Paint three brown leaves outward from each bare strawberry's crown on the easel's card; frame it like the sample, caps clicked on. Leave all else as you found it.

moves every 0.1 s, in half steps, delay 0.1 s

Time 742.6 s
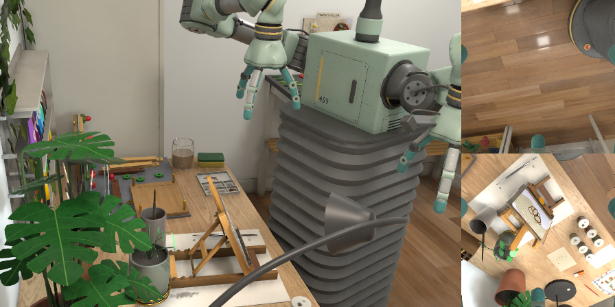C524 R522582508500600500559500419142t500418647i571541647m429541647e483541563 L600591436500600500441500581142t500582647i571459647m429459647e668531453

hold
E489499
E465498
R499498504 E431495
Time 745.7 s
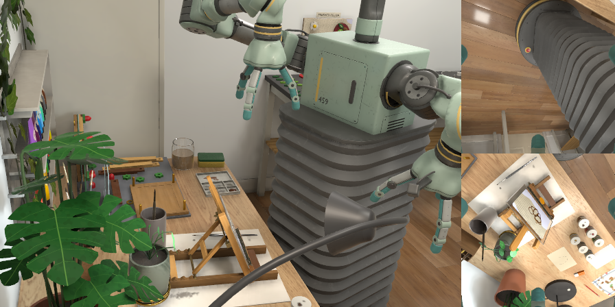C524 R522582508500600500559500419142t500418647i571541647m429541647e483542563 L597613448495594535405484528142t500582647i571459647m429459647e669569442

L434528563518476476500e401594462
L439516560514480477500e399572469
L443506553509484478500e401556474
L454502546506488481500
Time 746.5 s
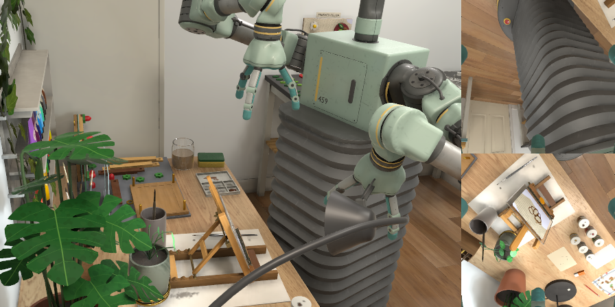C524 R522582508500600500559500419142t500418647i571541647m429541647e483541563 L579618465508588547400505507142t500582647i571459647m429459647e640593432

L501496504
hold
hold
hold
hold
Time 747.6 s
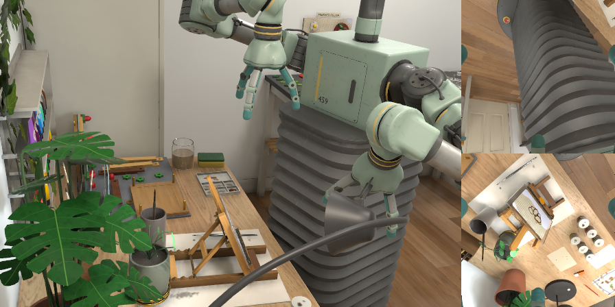C524 R522582508500600500559500419142t500418647i571541647m429541647e483541563 L579618465508588547400505507142t500582647i571459647m429459647e639593432

hold
hold
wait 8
R494516511498502499500t500502500i498499500m502499500
R490536518498506499500t500511500i491495500m509495500
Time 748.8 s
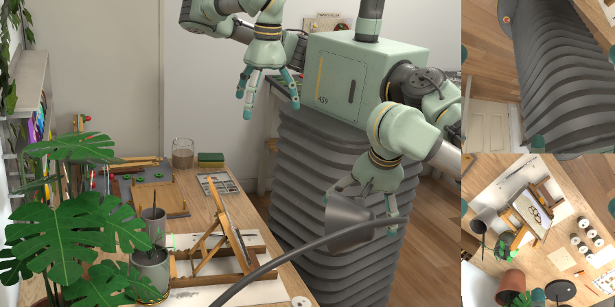C524 R522582508500600500559500419142t500418647i571541647m429541647e483541563 L579617465508588547400505507142t500582647i571459647m429459647e639593432

R484552524496508499500t500512500i490494500m510494500
R484554524496508499500t500510500i491495500m509495500
R484554524496508499500t500507499i491495499m509495499
R486554525496508499500t500506500i491495500m509495500
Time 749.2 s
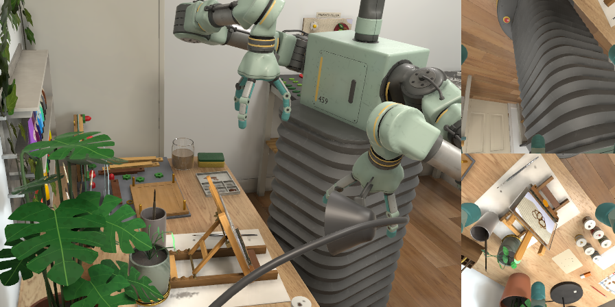C524 R520591512501600498555498417121t500431647i559534647m441534647e478548566 L579617466508588547400505507142t500582647i571459647m429459647e639593432

R486554525496508499500t500505500i491495500m509495500
R486552525496508499500t500506500i490494500m510494500
R484552524496508499500t500507500i490494500m510494500
R484554524496508501500t500508500i490494500m510494500
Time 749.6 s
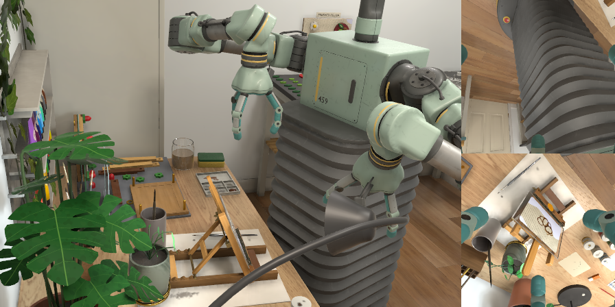C524 R517601515502600496551496414098t500439647i548528647m452528647e474557571 L579617465508588547400505507142t500582647i571459647m429459647e639593432

R484554524496508501500t500508500i490494497m510494497
R486554525496508499500t500508500i490494493m510494493
R486552523496508499500t500508500i490494489m510494489
R484554522496508499500t500509500i489494489m511494489
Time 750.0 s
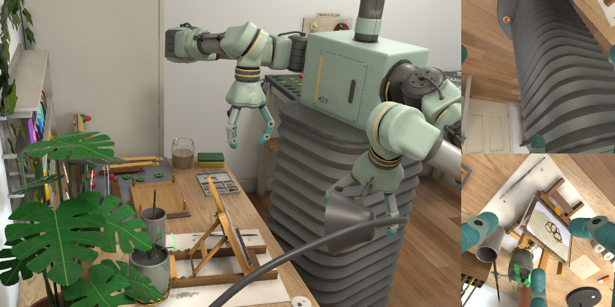C524 R514610519502600493546493412071t500449647i535520642m465520642e471565576 L579617466508588547400505507142t500582647i571459647m429459647e639593432

R484554522496508499500t500512493i490494492m510494492
R484554524496508499500t500512489i490495496m510495496
R484552524496508499500t500512487i493496499m507496499
R484552524496508499500t500511492
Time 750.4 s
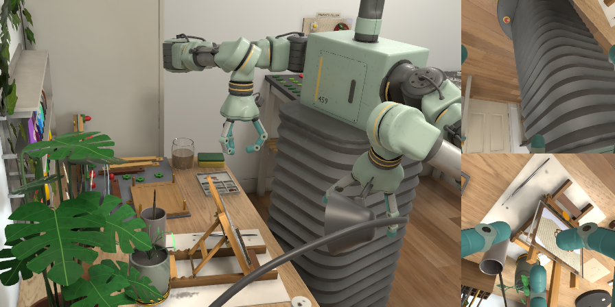C524 R511620522502600491542491410043t500464638i522513633m478513633e469574582 L579617465508588547400505507142t500582647i571459647m429459647e639593432

R484554524496508499500t500509496
R486554525496508499500t500507499i499499500m501499500
R486554525496508501500t500505500
R484552522496508501500t500502501
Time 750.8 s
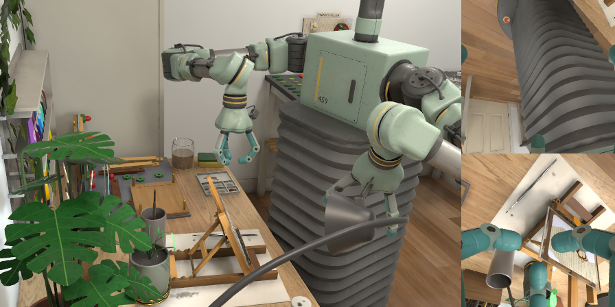C524 R508630526502599489537489408031t500475633i520511633m480511633e468582589 L579617466508588547400505507142t500582647i571459647m429459647e639593432

R484554522496510499500t500503500
R484554522496508499500
R486554523496508499500
R488556519496506501500
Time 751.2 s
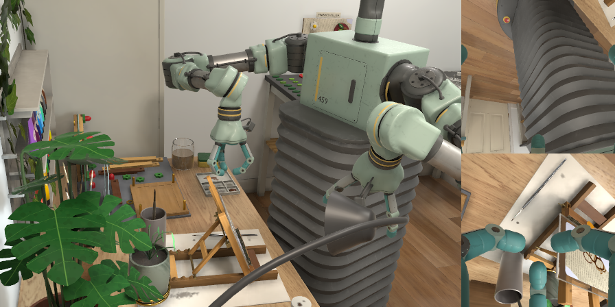C524 R506640529502599487533487406029t500478633i519511633m481511633e467589596 L579617466508588547400505507142t500582647i571459647m429459647e639593432

R491558514498506499500
R494564506498506499500
R499568497
R504572489
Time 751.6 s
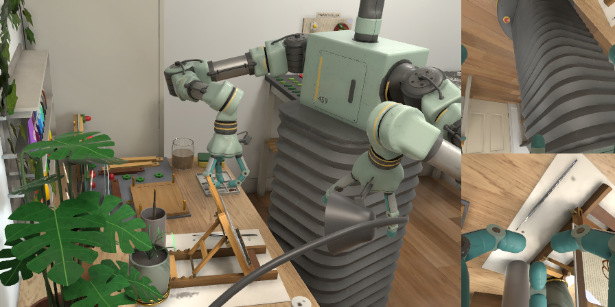C524 R504651531502599485529485405028t500478633i519511633m481511633e469597601 L579617466508588547400505507142t500582647i571459647m429459647e639593432

R507574483
R510572482
R508550488
R506524496
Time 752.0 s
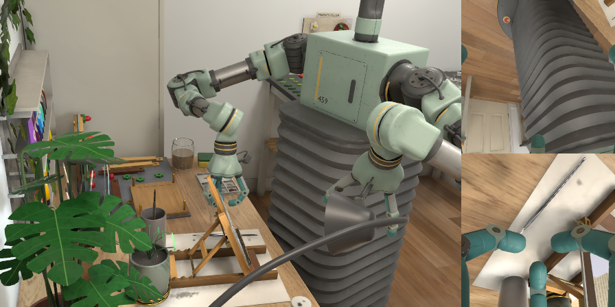C524 R505664528502599485528485405028t500478633i519511633m481511633e472605600 L579617465508588547400505507142t500582647i571459647m429459647e639593432

hold
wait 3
R499496504
hold
R501494504
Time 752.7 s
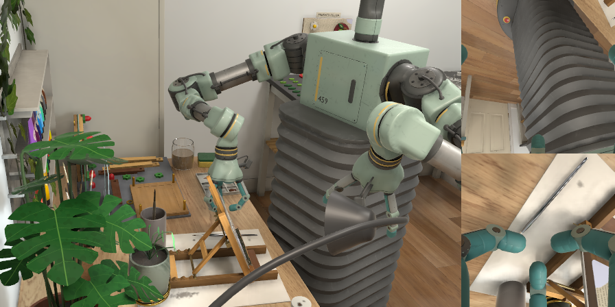C524 R505666528502599485528485405028t500478633i519511633m481511633e473608599 L579617465508588547400505507142t500582647i571459647m429459647e639593432

hold
hold
hold
R501532496
R501564492
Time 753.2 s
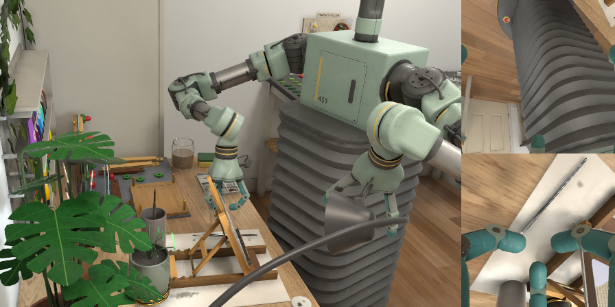C524 R505665528502599485528485405028t500478633i519511633m481511633e472607599 L579617466508588547400505507142t500582647i571459647m429459647e639593432

R502592488e523550493
R502590488
R501572490
R502548494
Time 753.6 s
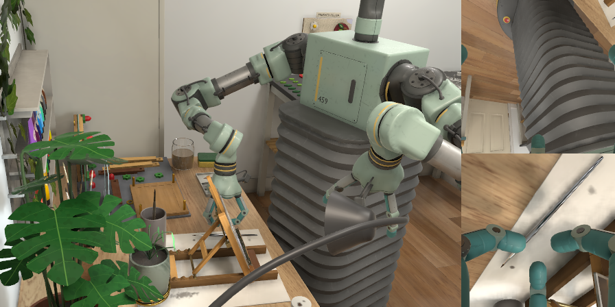C524 R505679526502599485528485405028t500478633i519511633m481511633e476614598 L579618466508588547400505507142t500582647i571459647m429459647e639593432

R501528496
R503520499
R502512501
R501506503
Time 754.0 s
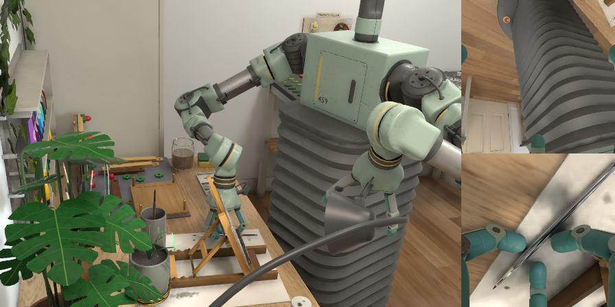C524 R506686524502599485528485405028t500479632i519511633m481511633e478619598 L579617466508588547400505507142t500582647i571459647m429459647e639593432

L499498502
Rt500498502
hold
Rt500501502i496498500m504498500
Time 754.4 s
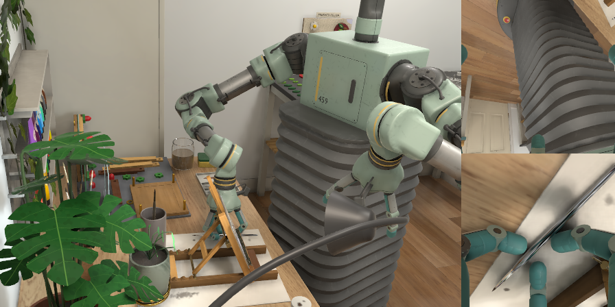C524 R506686524502599485529485405027t500479631i519511633m481511633e478619598 L579617466508588547400505507142t500582647i571459647m429459647e639593432

Rt500502502
Rt500503502i495498500m505498500
Rt500502502i495497500m505497500
Rt500502502i496497500m504497500
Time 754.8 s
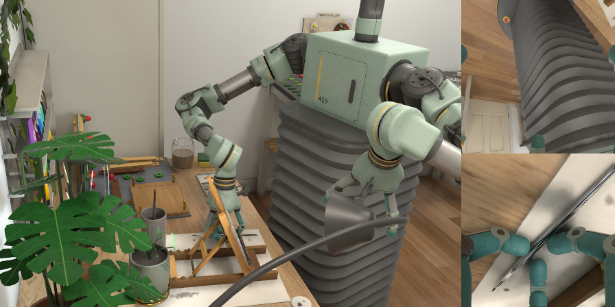C524 R506686524502599485529485405019t500483631i515509633m485509633e478619598 L579617465508588547400505507142t500582647i571459647m429459647e639593432

Rt500502502i496497500m504497500
Rt500502502i495497500m505497500
Rt500502502m505498500
Rt500498502i495497500m505497500
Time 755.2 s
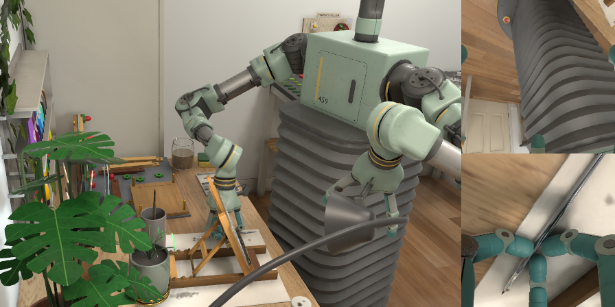C524 R506686524502599485529485405009t500486631i510506633m490506633e478619598 L579617465508588547400505507142t500582647i571459647m429459647e639593432

Rt500497501i495497499m505497499
Ri495497499m505496499
Rt500501500i498498498m502498498
Rt500504499i496497496m504497496
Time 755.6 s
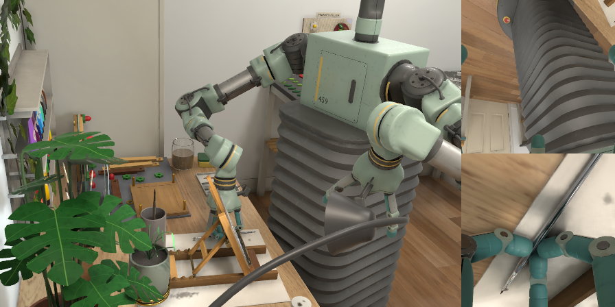C524 R506686524502599485529485405005t500485631i507504633m493504634e478619598 L579618465508588547400505507142t500582647i571459647m429459647e639593432

Ri496498496
hold
hold
R501494504 L480502502501498496500t500496500i496502500m504502500
R501488504 L460506500504494495500t500488500i489506500m511506500
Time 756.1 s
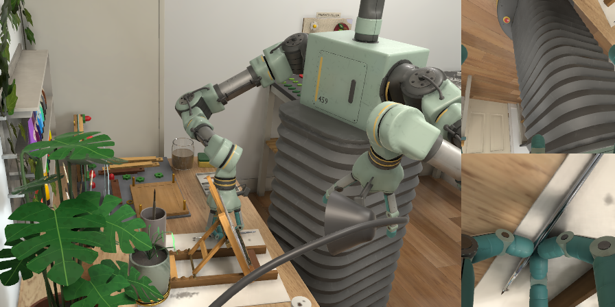C524 R506686524502599485529485405004t500486631i507504633m493505633e478619598 L579617465508588547400505507142t500582647i571459647m429459647e639593432

R501480504 L442510498504490493500t500488500i490506500m510506500
R501472504 L440512497506488496500t500490500i491506500m509506500
R509452518 L441512500506488496500t500494500i491506500m509506500
R518430535 L443512501506490496500t500495500i490505500m510505500
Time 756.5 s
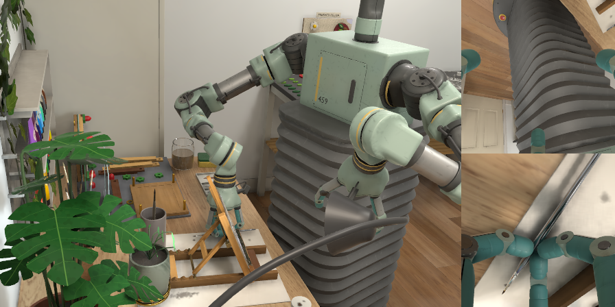C524 R506684525502599485528485405004t500486632i507504633m493504633e478618598 L571619465508586549400508502122t500569647i560466647m440466647e630596431

R526414550 L443510501506490496500t500495500i490505500m510505500
R528412557501498498500 L442510498504490495500t500494500i490505500m510505500
R527424567505496491500e478454535 L440510497504490495500t500493500i490506500m510506500
R525440578511492485500 L440512497504490493500t500492500i490506500m510506500
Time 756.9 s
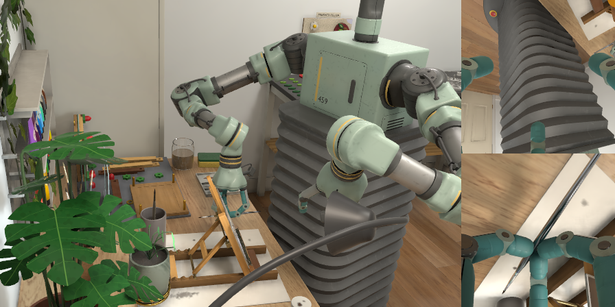C524 R509671531502599485529485405004t500486632i507504633m493504633e474612602 L561622464508584553401511497099t500562647i548472647m452472647e621599431

R525462592518488478500 L442512498506488494500t500491500i490506500m510506500
R522476602521482473500 L442512498506488496500t500491500i491506500m509506500
R521488610524480470500 L444510499506488496500t500491500i496503500m504503500
R523492612526480466500 L442510498506490496500t500490500i496502500m504502500
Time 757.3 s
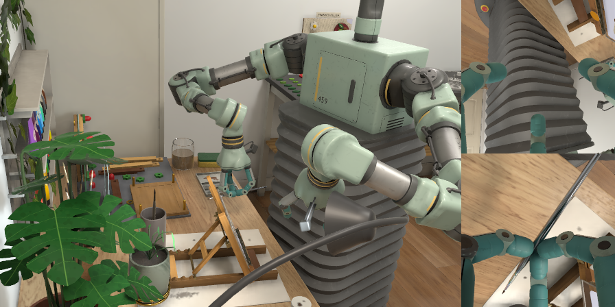C524 R514663546513599493533489406004t500486632i507504633m493504633e471605611 L550624463507582557402516490074t500551647i536479647m464479647e612600432

R523494612526480466500 L442510498506490496500i499500500m501500500
R523494612526480466500 L442512498506490496500t500492499i487507497m513507497
R501498496499500502500 L502498501500500500500t500497500i499501500m501501500
Lt500492499i492505498m508505498
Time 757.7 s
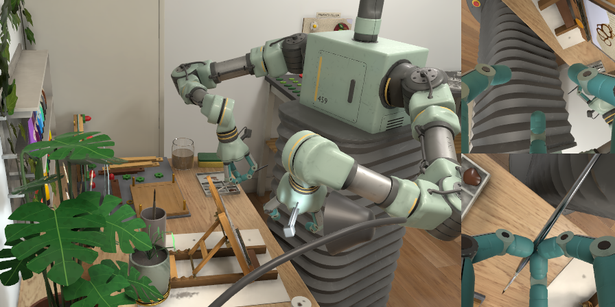C524 R518662567533594511543495410004t500486632i507504633m493504633e472603625 L543625463507580559403518487060t500541647i532482647m468482647e605601433

Lt500480495i482510493m518510493
Lt500471489i470517483m530517483
Lt500476489i474515484m526515484
Lt500511505i514492507m486492507
